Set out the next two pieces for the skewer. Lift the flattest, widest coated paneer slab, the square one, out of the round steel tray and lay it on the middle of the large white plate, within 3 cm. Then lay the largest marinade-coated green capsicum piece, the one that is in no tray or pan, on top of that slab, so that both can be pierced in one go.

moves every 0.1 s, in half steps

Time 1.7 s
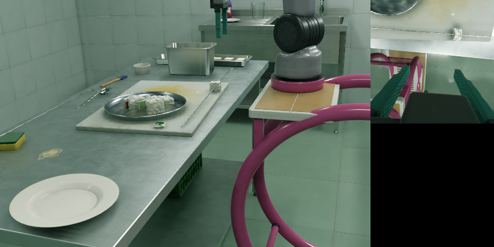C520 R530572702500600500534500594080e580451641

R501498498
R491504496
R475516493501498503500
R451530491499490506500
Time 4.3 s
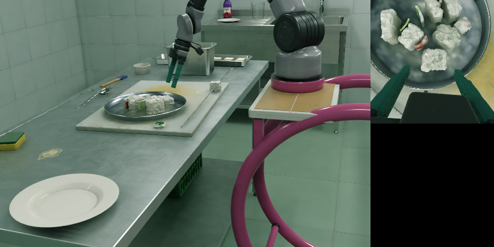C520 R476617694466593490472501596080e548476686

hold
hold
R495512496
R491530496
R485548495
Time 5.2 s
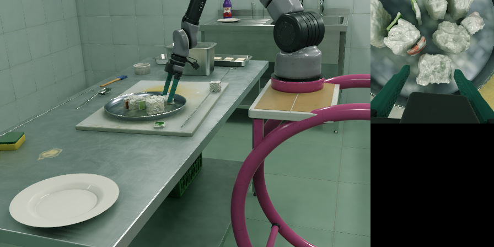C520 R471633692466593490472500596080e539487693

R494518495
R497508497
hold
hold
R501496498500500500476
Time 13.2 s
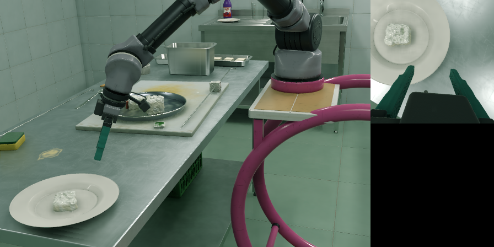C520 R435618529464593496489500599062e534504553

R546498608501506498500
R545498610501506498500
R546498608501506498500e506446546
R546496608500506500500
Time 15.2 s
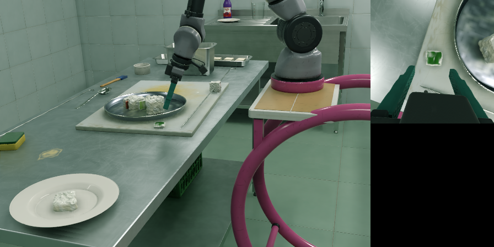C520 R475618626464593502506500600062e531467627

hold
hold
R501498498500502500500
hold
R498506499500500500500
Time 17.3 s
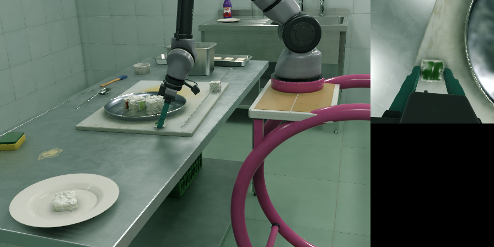C520 R468636626464593501504500600043e513482631

R500468500500500500495
R500452500
R503442499
R503444499
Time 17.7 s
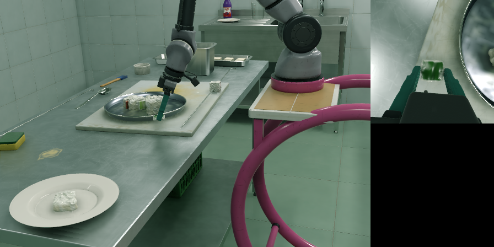C520 R468627626464593501504500600043e520475630

R501452498
R501472498
hold
hold
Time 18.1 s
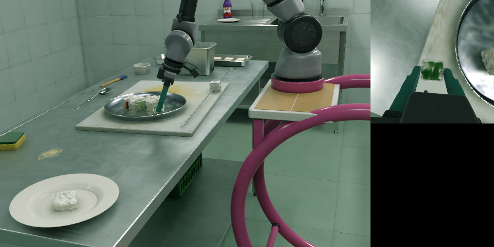C520 R468621626465594501504500600043e526471628

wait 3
R500498500
hold
R502498501
hold
hold
R494496480
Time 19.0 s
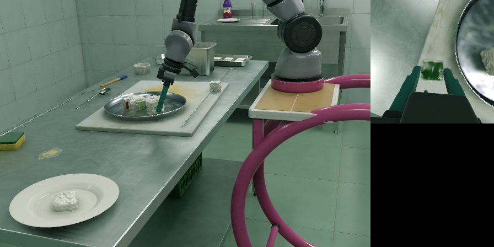C520 R468621626464593501504500600043e526471628

R484494458
R474492431
R467492413502498501500
R460494399502496501500
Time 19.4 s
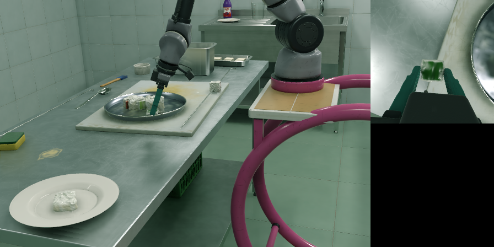C520 R464620616464593501504500600043e526472614

R458496394500494500500
R458496394499494502500
R459498396499494502500
R459498394500494500500
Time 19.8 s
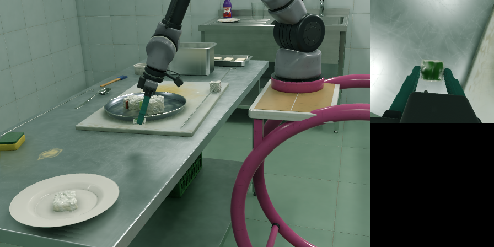C520 R453620591464593499499500600043e527477595

R459500394500496500500
R459500394499496502500e511542411
R459500396499494502500e511544417
R459498396500494500500e508546427
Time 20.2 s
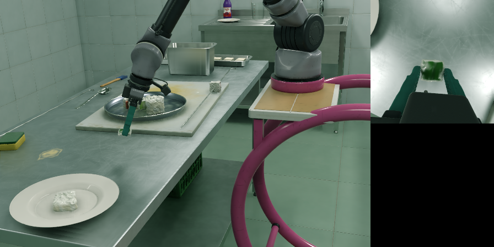C520 R444620569465593498495500600043e529486576

R457498395502494501500
R457498395499494502500
R459500396499494502500
R460500399
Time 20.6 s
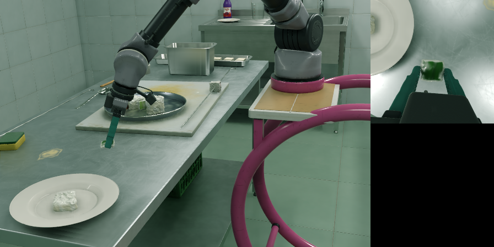C520 R436620550465593497492500600043e529497563

R459498394499494502500
R459498394499494502500
R458500398499494502500
R459502396
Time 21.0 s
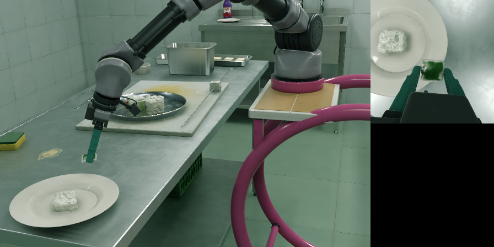C520 R426621525465593496487499599043e528511553

R460508399498496499500
R462518404
R463528416
R477536439
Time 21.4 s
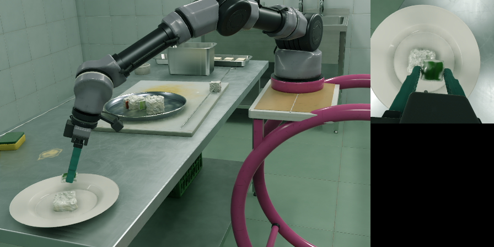C520 R417625504466594496486500599043e521532549

R488542468
R497534488
R500522496499500502500
R502508501
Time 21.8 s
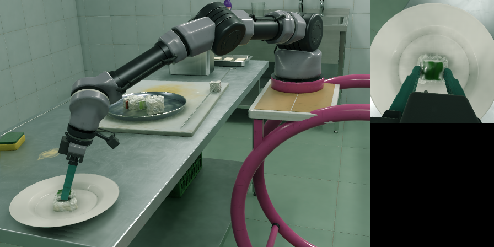C520 R415633500465593495486500599043e518542549

hold
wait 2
R502498501500500500537
hold
hold
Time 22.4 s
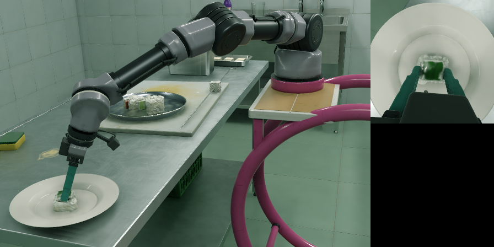C520 R415633500464593495486500599043e518542549

hold
hold
hold
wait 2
R505488502
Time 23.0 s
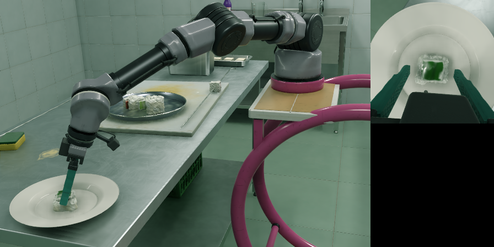C520 R415633500465593495486500599080e518542549

R512474503
R519452502e524458491
R527432503e533442490
R531422505
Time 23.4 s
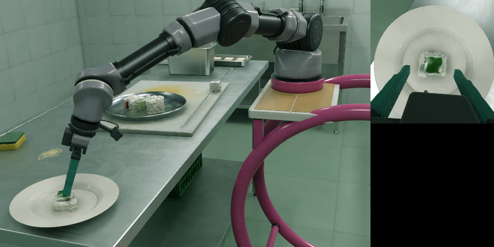C520 R419625500464593495486500599080e522533547

R530424507
R525436507
R520450504
R514466504
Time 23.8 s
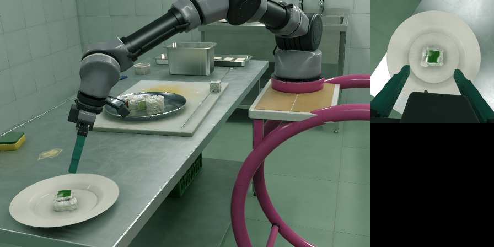C520 R424612501464593494486500599080e528521547

hold
hold
hold
R502496501
hold
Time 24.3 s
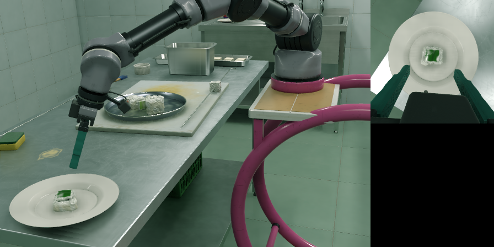C520 R424610501465593495486500599080e529520547

R504494502
hold
hold
hold
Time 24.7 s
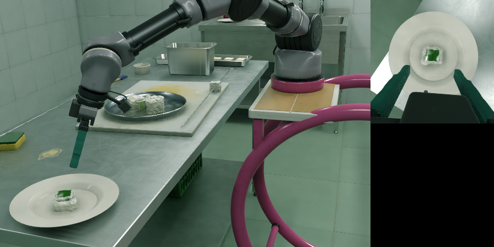C520 R424610501465593495486500599080e529520547

hold
hold
hold
hold
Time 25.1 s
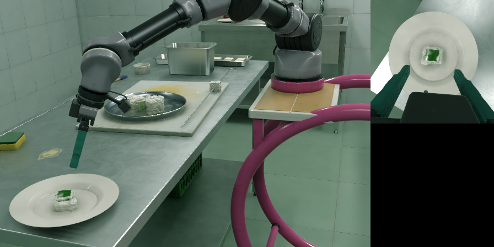C520 R424610501465593495486500599080e529520547

hold
hold
hold
hold
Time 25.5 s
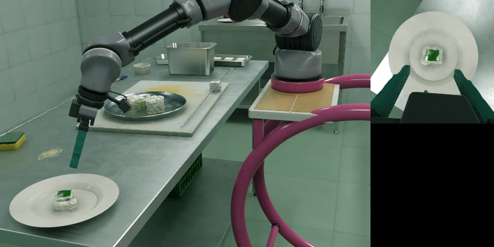C520 R424610501465593495486500599080e529520547

done
